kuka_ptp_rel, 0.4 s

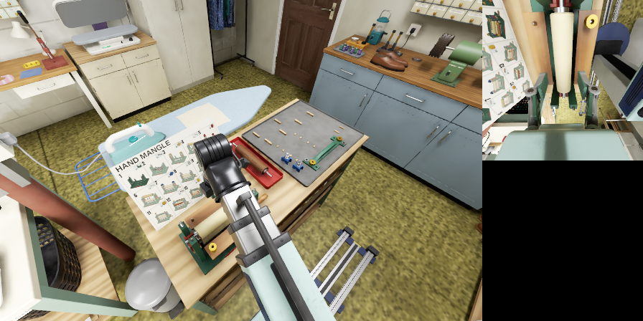R joints -79 108 37 37 0 -108 78, 147 499 223, 0 0 -100, 3 -100 0, 53. Torso joints 642. Base. Head 50 50. Camera 4 229 778, 41 49 -77, 77 -64 0

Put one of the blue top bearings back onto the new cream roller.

PTP_REL {A1 9.84, A2 -0.12, A3 19.0, A4 19.0, A5 -0.33, A6 0.14, A7 -24.26}
GRIP(37.4)
